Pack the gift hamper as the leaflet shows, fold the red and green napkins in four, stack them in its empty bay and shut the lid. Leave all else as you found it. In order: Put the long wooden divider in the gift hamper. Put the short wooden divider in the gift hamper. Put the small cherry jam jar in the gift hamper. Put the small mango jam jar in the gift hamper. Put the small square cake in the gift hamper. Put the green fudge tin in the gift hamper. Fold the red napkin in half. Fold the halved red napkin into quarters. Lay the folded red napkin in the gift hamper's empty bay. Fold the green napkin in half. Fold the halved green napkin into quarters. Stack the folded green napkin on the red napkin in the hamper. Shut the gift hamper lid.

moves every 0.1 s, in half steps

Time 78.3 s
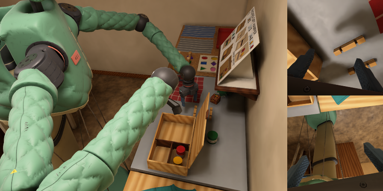C542 R481664394458590509482501402110e432608286 L551761519507599488587501550080e478667625

L581514559486472489500
L587512560488474489500e496508499
L588512556490478490500e504508491
L588508554490480490500e510510484
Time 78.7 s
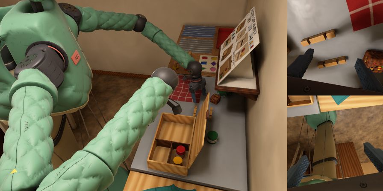C542 R481664394458590509482501402110e431608286 L570764531517597480576500565083e475668627

L588506554492484492500
L592504555493486492500
L588502554495488493500
L571500542497490495500
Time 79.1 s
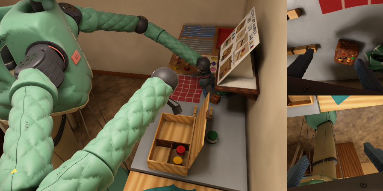C542 R481664394458590509482501402110e431608286 L589766543524595478568500573083e478670623

L533498519
L505496505
hold
hold
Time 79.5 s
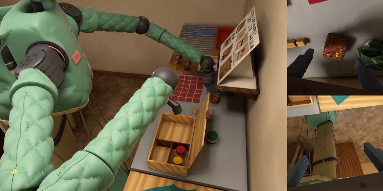C542 R481664394458590509482501402110e431608286 L594766546525594478566500575083e479670622

hold
L503516497500504498497
L510536492498506498496
L512540490498504498500
